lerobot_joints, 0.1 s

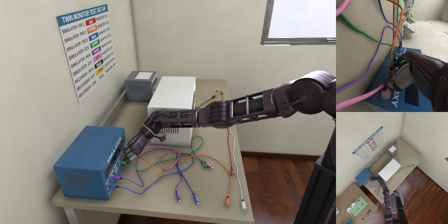R joints 1 54 32 37 -75 57 36, 374 -667 48, 55 -52 -65, 72 69 5, 3, tips 16 27 90, 16 48 91, 6 38 53, -8 37 47, -18 36 43. Torso joints 715. Base. Camera 691 15 666, -54 -68 -49, -77 64 -4
{"j1.pos": 1.2, "j2.pos": 54.4, "j3.pos": 32.3, "j4.pos": 37.4, "j5.pos": -74.6, "j6.pos": 56.8, "j7.pos": 36.2, "grip.pos": 4, "thumb_x.pos": 16.5, "thumb_y.pos": 27.5, "thumb_z.pos": 90.2, "index_x.pos": 15.8, "index_y.pos": 48.4, "index_z.pos": 91.3, "middle_x.pos": 5.6, "middle_y.pos": 37.8, "middle_z.pos": 52.7, "ring_x.pos": -8.5, "ring_y.pos": 36.8, "ring_z.pos": 46.8, "little_x.pos": -18.3, "little_y.pos": 35.5, "little_z.pos": 42.7, "t1.pos": 715.3, "forward.pos": 0.0, "left.pos": 0.0, "turn_left.pos": 0.0}

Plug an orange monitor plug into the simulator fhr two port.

{"j1.pos": 2.9, "j2.pos": 54.8, "j3.pos": 31.6, "j4.pos": 35.2, "j5.pos": -74.7, "j6.pos": 57.2, "j7.pos": 35.1, "grip.pos": 0, "thumb_x.pos": 18.0, "thumb_y.pos": 47.0, "thumb_z.pos": 78.3, "index_x.pos": 19.2, "index_y.pos": 30.9, "index_z.pos": 79.0, "middle_x.pos": 5.6, "middle_y.pos": 37.8, "middle_z.pos": 52.8, "ring_x.pos": -8.6, "ring_y.pos": 36.9, "ring_z.pos": 46.7, "little_x.pos": -18.7, "little_y.pos": 35.5, "little_z.pos": 43.0, "t1.pos": 715.3, "forward.pos": 0.0, "left.pos": -0.1, "turn_left.pos": 0.0}
